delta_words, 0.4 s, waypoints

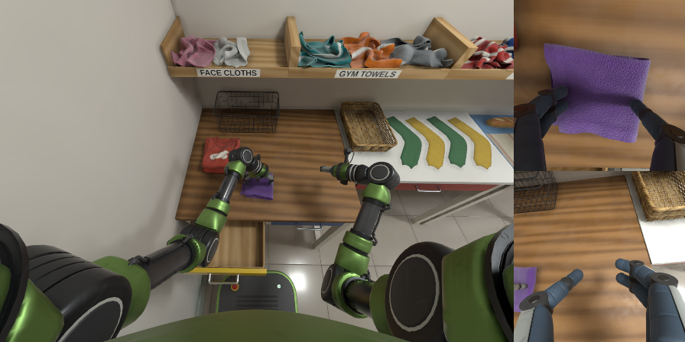R 315 679 449, 2 77 64, 100 0 -2, 46, tips 0 -32 145, 12 31 147, -12 31 147. L 9 831 467, 0 100 10, 100 0 -8, 90, tips 0 54 146, 12 -53 147, -12 -53 147. Base. Head 0 57. Camera 1639, 0 84 54, 100 0 0

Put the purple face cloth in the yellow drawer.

R right 0 close 1t500500500i500500500m500500500 L down 14 tipaway 0 open 1t500500500i500500500m500500500 B500500500 E500500
